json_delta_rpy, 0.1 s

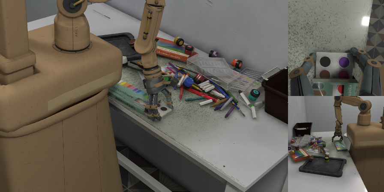R 252 -226 16, 3 -42 -91, -98 -17 4, 73, tips 0 -49 123, 10 36 123, -10 42 123. Camera -693 -988 876, 62 56 -55, 70 -71 8

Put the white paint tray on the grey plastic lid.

{"arm": {"position": {"x": 1.0, "y": -11.2, "z": 0.1}, "rotation": {"roll": -1.1, "pitch": -0.1, "yaw": 0.0}, "grip": 0.51}}
